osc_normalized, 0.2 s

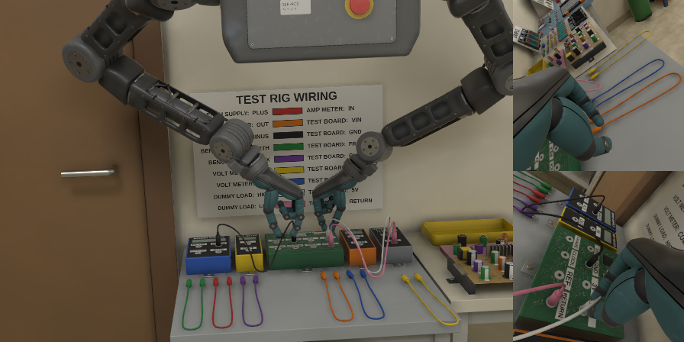R 354 -60 78, 1 4 -100, 25 97 4, 0, tips 15 37 124, 17 54 126, 7 45 64, -10 42 57. L 149 56 137, 0 0 -100, -2 100 0, 7, tips 15 -31 124, 16 -63 126, 6 -44 74, -10 -40 66. Base. Camera -1296 153 610, 97 -3 -23, -4 -100 -4

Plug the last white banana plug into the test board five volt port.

[-0.005, -0.004, -0.031, 0.000, 0.000, 0.000, 1.00, 0.000, 0.000, 0.000, 0.000, 0.000, 0.000, 0.000, 0.000, 0.000, 0.000, 0.000, 0.000, 0.000, 0.000, 0.000, 0.000, 0.000, 0.000, 0.85, 0.000, 0.000, 0.000, 0.000, 0.000, 0.000, 0.000, 0.000, 0.000, 0.000, 0.000, 0.000, 0.000, 0.000, 0.000]
